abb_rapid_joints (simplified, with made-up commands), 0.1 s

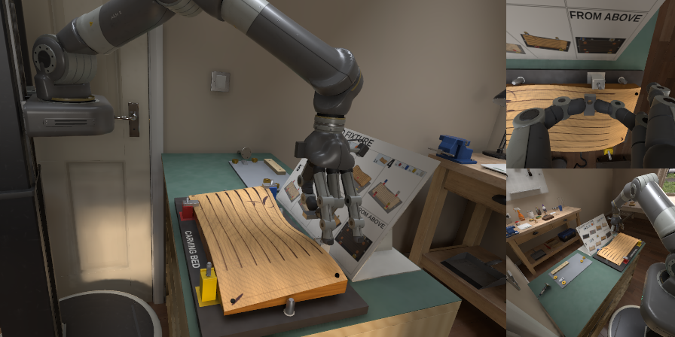R joints 47 57 -8 63 -15 69 30, 498 -568 128, -2 -6 -100, -22 -97 6, 12, tips 0 -20 158, 30 103 173, 0 16 160, -30 100 174. Torso joints 855. Base. Camera 71 -995 407, 49 81 -32, 87 -49 9
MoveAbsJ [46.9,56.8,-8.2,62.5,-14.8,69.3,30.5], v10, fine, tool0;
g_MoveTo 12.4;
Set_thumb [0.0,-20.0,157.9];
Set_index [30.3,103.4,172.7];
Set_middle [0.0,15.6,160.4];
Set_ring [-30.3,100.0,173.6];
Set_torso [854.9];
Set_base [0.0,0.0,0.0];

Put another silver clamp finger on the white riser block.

MoveAbsJ [48.3,59.5,-8.2,59.3,-14.4,69.3,29.8], v200, fine, tool0;
g_MoveTo 0.0;
Set_thumb [0.0,-16.9,155.9];
Set_index [30.3,103.3,172.8];
Set_middle [0.0,10.7,158.2];
Set_ring [-30.3,100.9,173.4];
Set_base [0.1,0.0,0.0];
